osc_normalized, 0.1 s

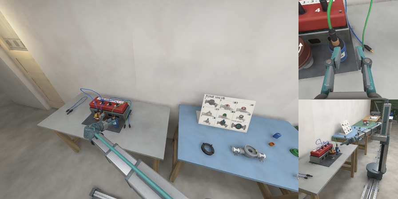R 520 666 187, 87 -10 -49, -12 -99 0, 32. Base. Camera 38 191 901, 76 19 -62, 25 -97 0

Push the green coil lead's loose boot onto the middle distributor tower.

[0.047, -0.076, -0.116, 0.020, 0.107, -0.019, 0.16, 0.000, 0.000, 0.000]
